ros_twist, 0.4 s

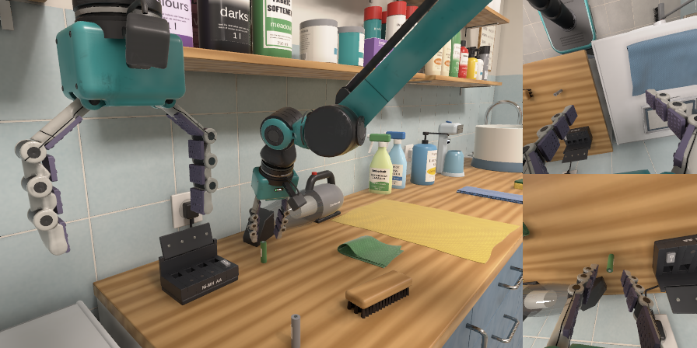R 741 -70 84, 37 -17 -91, 42 91 0, 44. L 498 318 257, 0 0 -100, 0 100 0, 116. Camera 216 438 362, 71 -67 -20, -69 -72 -2

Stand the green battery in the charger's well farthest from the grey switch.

right_twist: {linear: {x: 0.025, y: -0.010, z: -0.059}, angular: {x: 0.00, y: 0.00, z: 0.00}}
right_gripper: {position: 0.044}
left_twist: {linear: {x: 0.000, y: 0.000, z: 0.000}, angular: {x: 0.00, y: 0.00, z: 0.00}}
left_gripper: {position: 0.116}
